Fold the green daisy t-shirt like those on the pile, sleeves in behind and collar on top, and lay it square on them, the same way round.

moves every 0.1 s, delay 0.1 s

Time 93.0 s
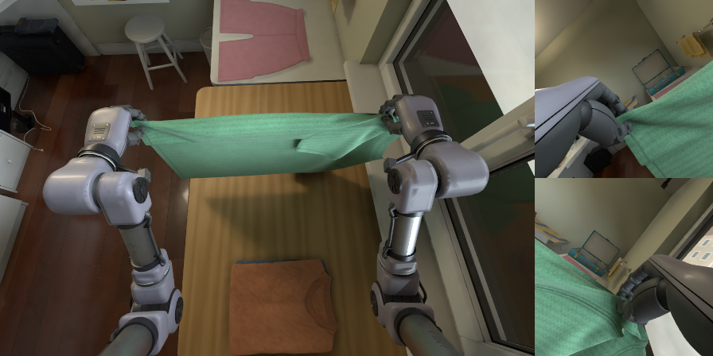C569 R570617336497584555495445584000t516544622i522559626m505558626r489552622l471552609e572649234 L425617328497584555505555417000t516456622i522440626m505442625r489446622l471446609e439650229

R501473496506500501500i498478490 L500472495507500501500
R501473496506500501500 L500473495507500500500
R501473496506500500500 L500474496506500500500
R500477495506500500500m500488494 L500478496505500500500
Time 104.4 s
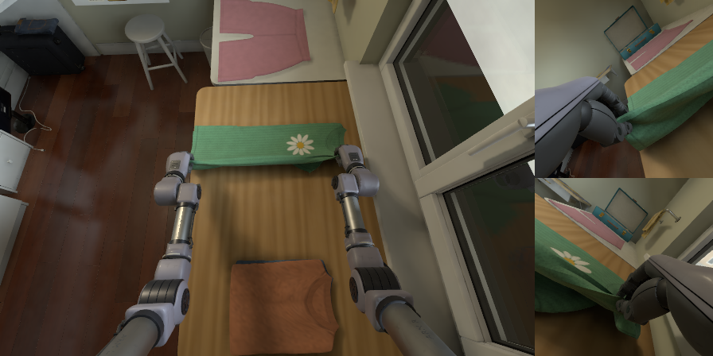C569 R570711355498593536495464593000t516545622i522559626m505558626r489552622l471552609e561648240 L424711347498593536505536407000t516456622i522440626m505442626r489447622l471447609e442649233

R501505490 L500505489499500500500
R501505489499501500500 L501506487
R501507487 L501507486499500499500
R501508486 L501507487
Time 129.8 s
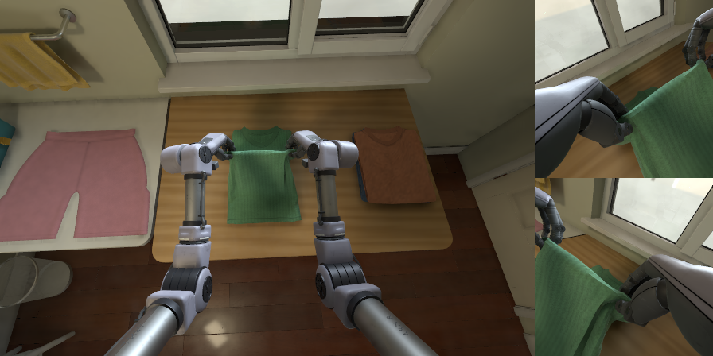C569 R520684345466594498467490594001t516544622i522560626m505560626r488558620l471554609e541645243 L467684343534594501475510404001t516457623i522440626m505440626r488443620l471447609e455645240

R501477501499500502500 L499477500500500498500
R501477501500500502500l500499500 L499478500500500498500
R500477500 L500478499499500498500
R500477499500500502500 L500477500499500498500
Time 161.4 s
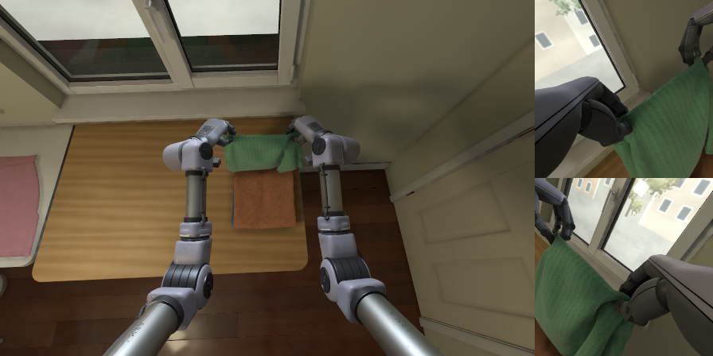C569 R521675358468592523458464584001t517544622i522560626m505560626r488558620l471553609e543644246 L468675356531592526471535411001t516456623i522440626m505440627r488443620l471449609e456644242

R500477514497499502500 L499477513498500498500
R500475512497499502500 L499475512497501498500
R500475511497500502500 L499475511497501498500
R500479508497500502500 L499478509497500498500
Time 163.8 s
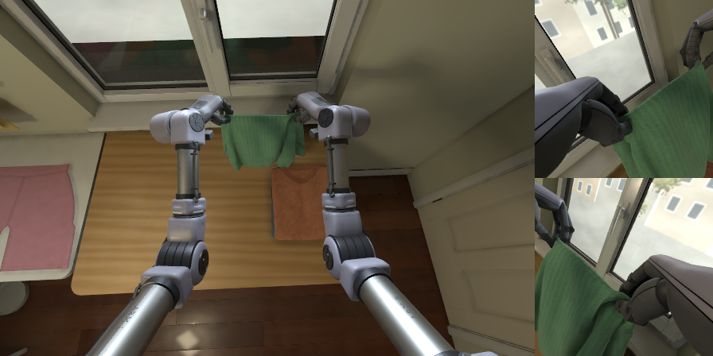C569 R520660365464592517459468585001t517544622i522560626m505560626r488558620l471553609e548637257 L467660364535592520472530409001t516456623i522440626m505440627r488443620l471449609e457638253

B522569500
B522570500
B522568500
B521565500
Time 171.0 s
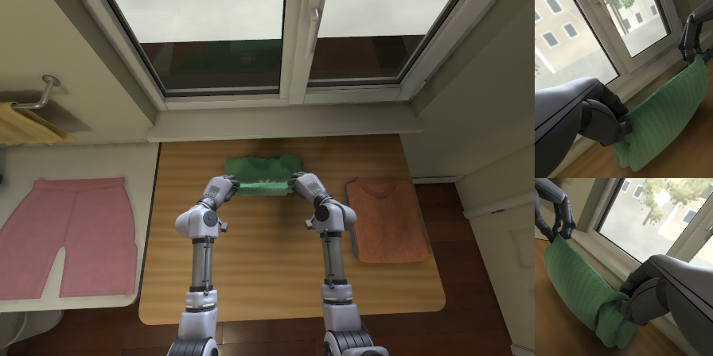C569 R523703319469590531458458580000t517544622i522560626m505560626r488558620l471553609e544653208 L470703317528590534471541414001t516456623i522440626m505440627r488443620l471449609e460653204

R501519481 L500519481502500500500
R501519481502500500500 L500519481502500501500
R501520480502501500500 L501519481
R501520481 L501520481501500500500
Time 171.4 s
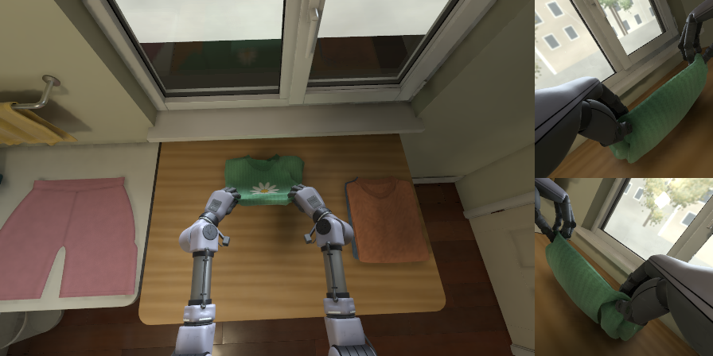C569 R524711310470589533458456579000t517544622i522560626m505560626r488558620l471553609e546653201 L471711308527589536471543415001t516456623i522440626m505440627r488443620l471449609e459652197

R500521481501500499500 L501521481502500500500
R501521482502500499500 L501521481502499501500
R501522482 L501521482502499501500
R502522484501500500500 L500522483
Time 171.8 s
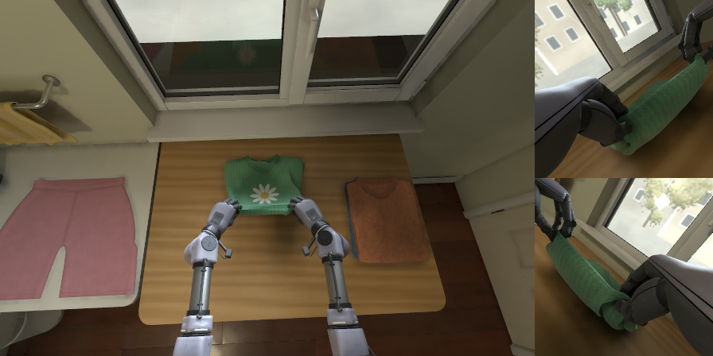C569 R524720303471589536458455579000t517544622i522560626m505560626r488558620l471553609e547652196 L471720301526589538471545415001t516456623i522440626m505440627r488443620l471449609e458652192

R501522485501501499500 L500522485501500501500
R501523484501501499500 L501523485502500501500
R500523484501502499500 L500523485502500501500
R500523486502502500500 L500523485501500501500
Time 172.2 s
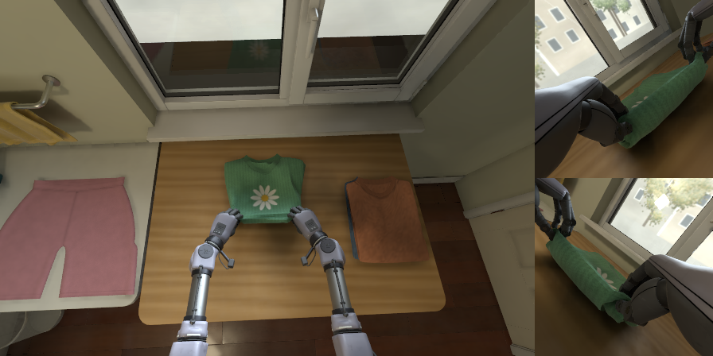C569 R524730296472589537458454578000t517544622i522560626m505560626r488558620l471553609e550652194 L472730294525588540471546417001t516456623i522440626m505440627r488443620l471449609e455652189

R500523487501502500500 L501523487501499501500
R502519489 L501519489501499501500
R500513492500501499500 L500514493501500501500
R500507496 L500507496
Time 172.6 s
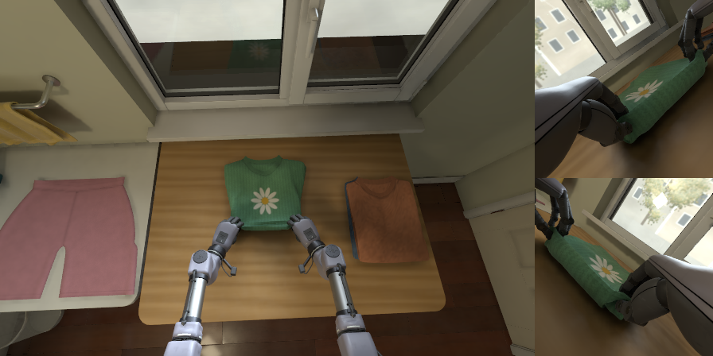C569 R524738291474588539460453579000t517544622i522560626m505560626r488558620l471553609e553653194 L472738289523588542471547417001t516456623i522440626m505440627r488443620l471449609e451652190

hold
R501501500
hold
hold
hold
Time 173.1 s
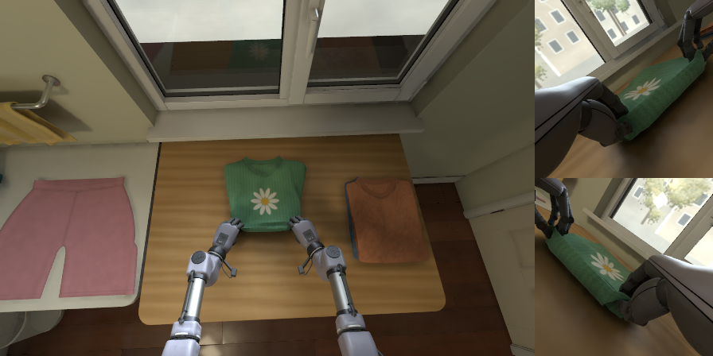C569 R524740291474588540460453579001t517544622i522560626m505560626r488558620l471553609e554653195 L472739288523588542470547417001t516456623i522440626m505440627r488443620l471449609e450653191

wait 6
R500500498 L500500499
R501499496t502520490i498481492m500491496r500499500l500501500 L500500497t503477489i498520492m500512495r500501500l500499500
R501498495t500504498i499492496m500497498r500502501l499506500 L500498495t501494497i499509496m500505497r500498501l499494501
R501497494t499493502i500497498m500498499r500501501l499505500 L500497494t499505501i500504498m500504498r500499501l499494500
R500496494t498487502i500502499m500502499r500504501l499505500 L500496493t499511502i500499499m500500499r500496501l498493500
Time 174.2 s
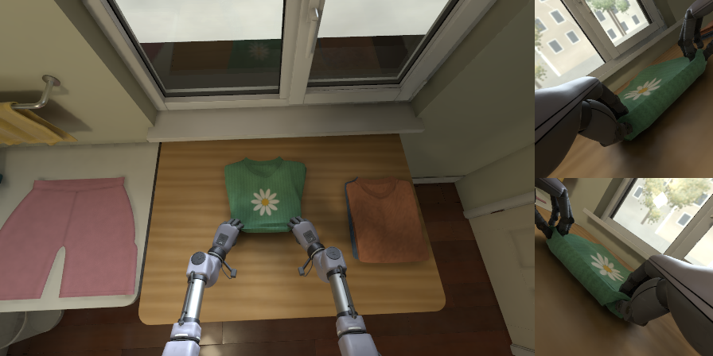C569 R525739289474588539460453579001t516544622i522560626m505560626r488559621l470554609e554652194 L472739288523588542470547417002t516457623i522440626m505440627r488443621l471447609e450652189

R500495493t498489503i500501500m500500499r500501500l499504500 L500495493t499508502i500501500m500502499r500499500
R500493493t499488501i500505500m500504500r500504500l499507500 L501494493t499509501i500497500m500497499r500496500l499494500
R500491494i501507500m500506500r499506500l498507500 L501491494t500508500i501494500m500494500r499494500l498493500
R500487495t501492500i501509500m500509501r499509500l498510500 L500487495t500508499i501491500m500490500r499491500l498492500
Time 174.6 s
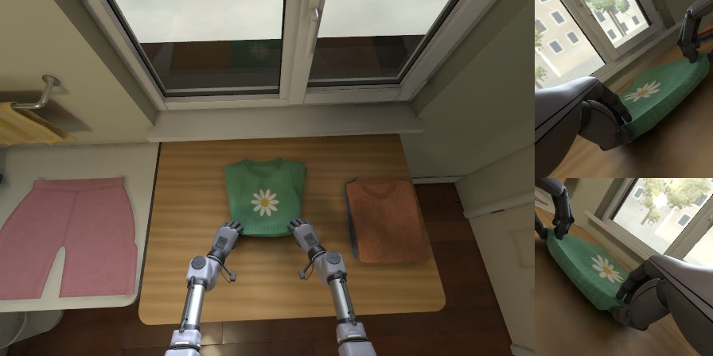C569 R525737287475588539460453579016t514531625i522561625m505561625r488561621l469561609e553652189 L472737285523588542470547417012t515467625i522440626m505441625r488440621l469440609e451652186

R500482497t500492500i501510500m500510500r499510500l498510500 L500482497t500509499i501489500m500489500r499490500l498491500
R500478499t500492500i501509500m500509500r499509500l498510500 L501478498t500510500i501489500m500489500r499489500l498489500
R500477500m500506500 L501477499
R500485499 L500485500
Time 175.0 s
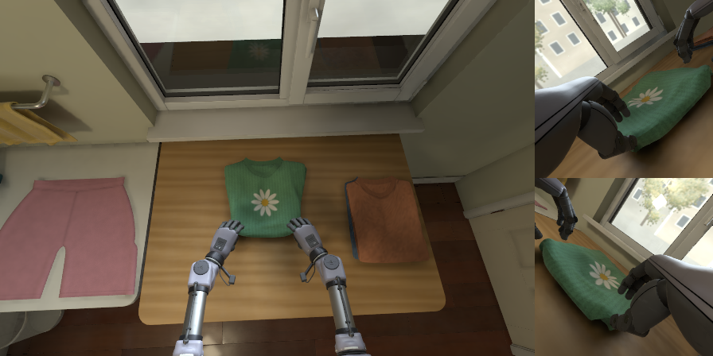C569 R525730285474588539460453579037t515521624i523573625m505573625r487573621l466573609e550650184 L472730283523588542470547417035t515478624i523428625m505428625r487428621l467429609e454650180

hold
hold
hold
R507496506499501501500t500499500i500501500m500501500r500501500l500501500 L493496505499500500500i500499500l500499500
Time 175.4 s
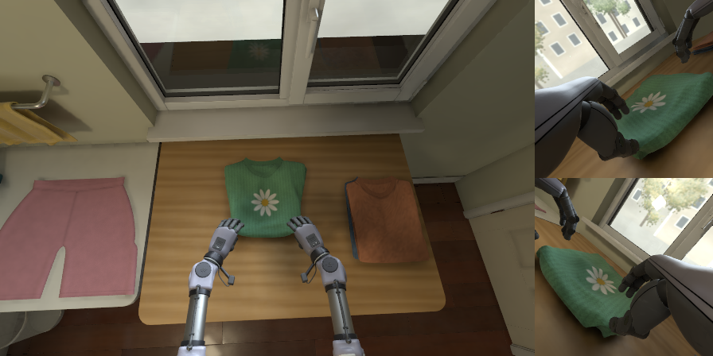C569 R525726285475588539460453579043t515518624i523576625m505575625r487576622l466576609e549649181 L472726283523588542470547417043t515482625i523424625m505424625r487424621l466424609e456649177

R515492512498501501500 L484492510497499500500m500499500r500499500
R523488519496502501500t500498500i500502500m500502500r500502500l500502500 L475487517495499499500t500502500i500498500m500498500r500498500l500498500
R528485524494502502500i500501500 L470485520494499499500t500501500i500499500m500499500r500499500l500499500
R528483528493503502500t500497500i500502500m500503500r500503500l499502500 L469483524493498499500t500503500i500498500m500497500r500497500l499497500
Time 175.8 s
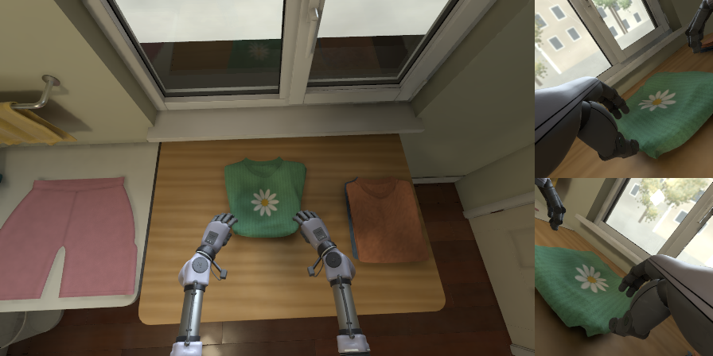C569 R532723290474590536463456582045t515517624i523577625m505577625r487577621l466578609e552650183 L464722288524590537471543414045t515483625i523423625m505423625r487423621l466422609e454650179

R525483529493504501500t500499500i500501500m500501500r500502500 L474483526493497500500t500501500i500499500m500499500r500499500l500499500
R516483529493504500500t500498500i500502500m500502500r500502500l500502500 L482483527493497500500t500502500i500498500m500498500r500498500l500498500
R509484530493504499500 L489484528493497500500
R503484532493504499500t501498500i500502500m500502500r500502500l500502500 L494485531493497500500t500502500i500498500m500498500r500498500l500498500
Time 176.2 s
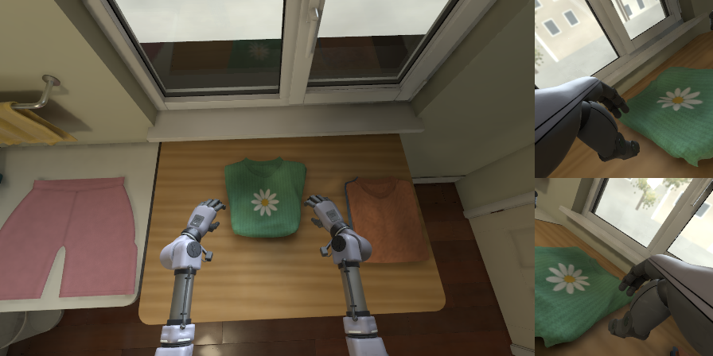C569 R541715302474593528467465588049t514515624i523579625m505579625r486579621l465580609e557652191 L455715298523593529475534410048t515485625i523421625m505421625r486421621l465421609e448652187

R500485532494504499500m500501500r500501500l500501500 L498485532494497500500i500499500m500499500r500499500l500499500
R498485533494505499500t500498500m500501500r500501500l500501500 L500485533494496501500t500502500i500498500m500498500r500498500l500499500
R498485534494505499500i500501500m500501500r500501500l500501500 L500485534494496502500m500499500l500499500
R497485536494505498500t500499500i500501500 L500485536493495502500m500499500
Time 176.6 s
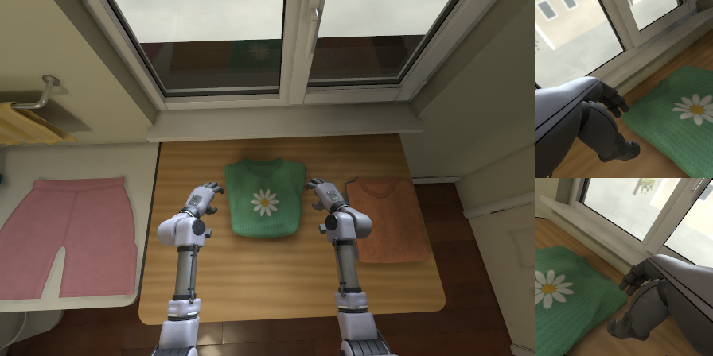C569 R541709316477595520473474593052t515513624i524580625m505580625r486581621l465581609e553654204 L453709311521595521479526406052t514487625i524420625m505419625r486419621l465419609e450654199

R497486537494505497500 L500485537493495502500l500499500
R496486538493505497500 L501486538494494502500
R497486540493506497500t500499500i500501500m500501500r500501500l500501500 L502486540494494503500i500499500m500499500r500499500l500499500
R497486542494506497500 L503486542494493503500
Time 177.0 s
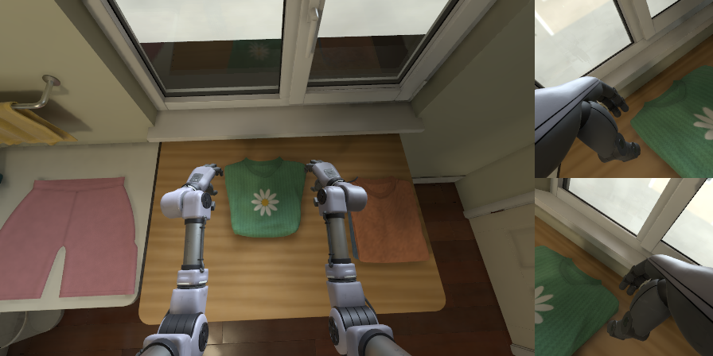C569 R540703331481597512479484596054t515512624i524581625m505581625r486581621l465582609e548653220 L453703327518598513486516402053t514487625i524419625m505419625r486419621l465418609e454653216

R496487540495506496500 L502487541494494503500
R496489534495505496500 L503490535495495503500
R496492525496504497500 L502492526496496503500
R499497513 L502497513
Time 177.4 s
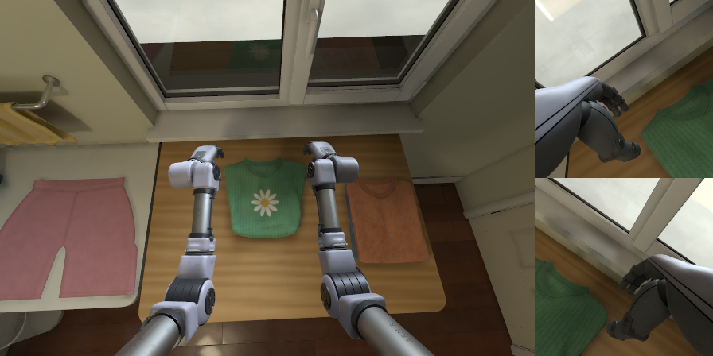C569 R538699346487599506486492599055t515512624i524582625m505582625r486582621l465582609e544648238 L454699342513599507494507400054t514487625i524418625m505418625r486418621l465418609e457648234

hold
hold
R500500499 L500500499
R500500500
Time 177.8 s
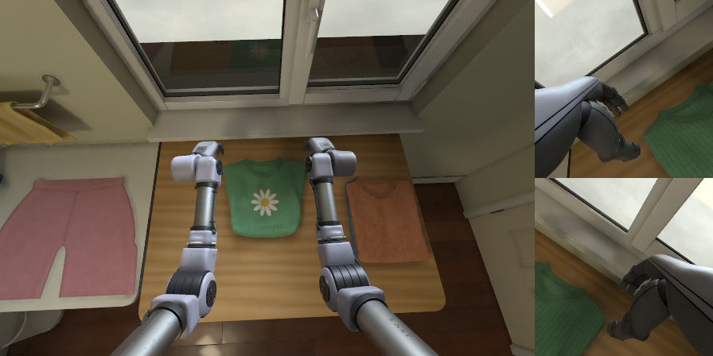C569 R538698348488599505487493599055t515512624i524582625m505582625r486582621l465582609e543646242 L454698344512599505495506400054t514487625i524418625m505418625r486418621l465418609e458646238

R500504500e500504499 L500504500e500504499
R500511500e500511500 L500511500e500511500
R500518499e500519500 L500518500e500518500
R500524500e500522500 L500523500e500522500
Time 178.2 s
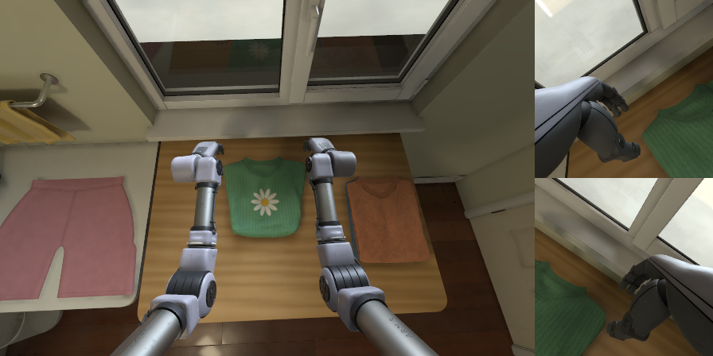C569 R538698348488599505487493599055t515512624i524582625m505582625r486582621l465582609e543645242 L454698344512599505495506400054t514487625i524418625m505418625r486418621l465418609e458645238

R500528500e501523500 L500528500e500523500
R500526500e500522500 L500526500e500522500
R500523500e500521500 L500523500e500521500
R500521500e500521500 L500521500e500521500
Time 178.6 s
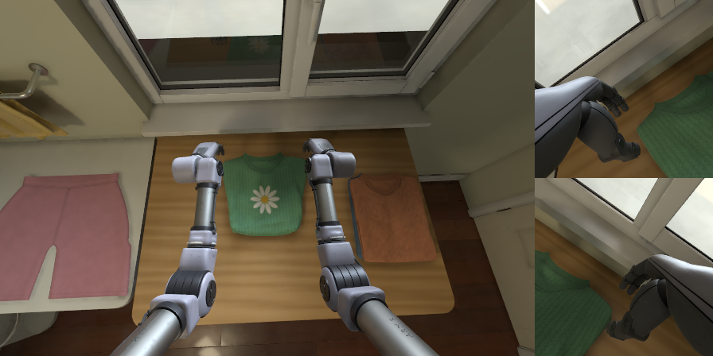C569 R538700348488599505487493599055t515512624i524582625m505582625r486582621l465582609e543645242 L454700344512599506495506400054t514487625i524418625m505418625r486418621l465418609e458645238

R500520500e500521500 L500521500e500521499
R500520500e500521500 L500520500e501521500
R500520500e500521500 L500520500e501521500
R500521500e500522500 L500520500e501522499
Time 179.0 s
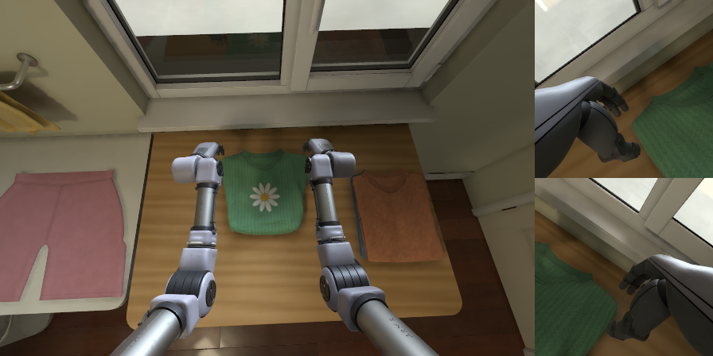C569 R538700348488599505487493599055t515512624i524582625m505582625r486582621l465582609e543645242 L454700344512599506495506400054t514487625i524418625m505418625r486418621l465418609e457645238

R500519500e500522499 L500519500e501522499
R500514500e499521499 L500515500e501521499
R500507500e499512499 L500507500e501512499
hold
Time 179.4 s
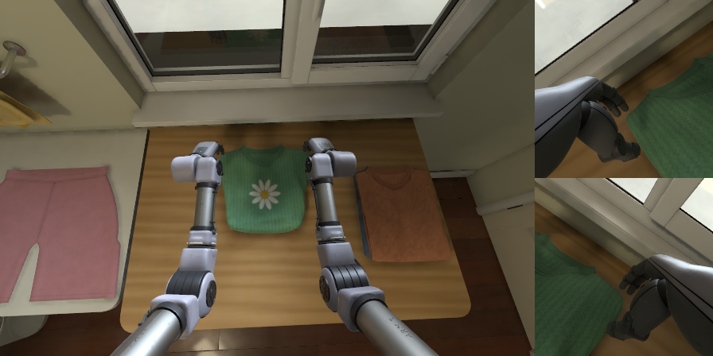C569 R538698348488599505487493599055t515512624i524582625m505582625r486582621l465582609e543645242 L454698344512599506495506400054t514487625i524418625m505418625r486418621l465418609e458645238

hold
hold
hold
R500501504499501500500 L500501504499499500500
R499502508498502499500i500501500r500501500 L500502508499498501500t501501500
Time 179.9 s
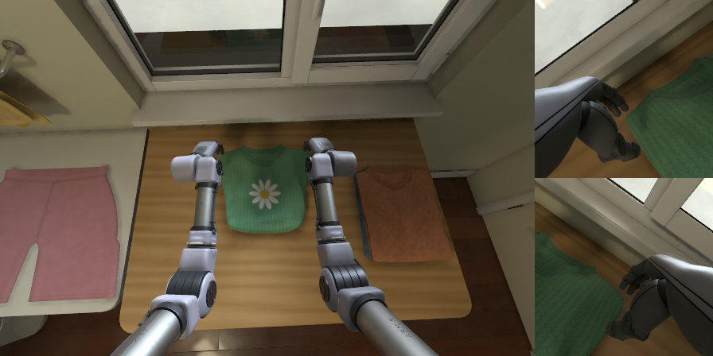C569 R538698348488599505487493599055t515512624i524582625m505582625r486582621l465582609e543646242 L454698344512599506495506400054t514487625i524418625m505418625r486418621l465418609e458646238

R499503513498503499500 L501504513498497501500
R499506515497503499500t500499500m500501500l500501500 L501507515497496501500t500502500i500499500m500499500r500499500l500499500
R499508515497503498500 L501508516497496501500
R499508515498503498500 L501509514498497502500
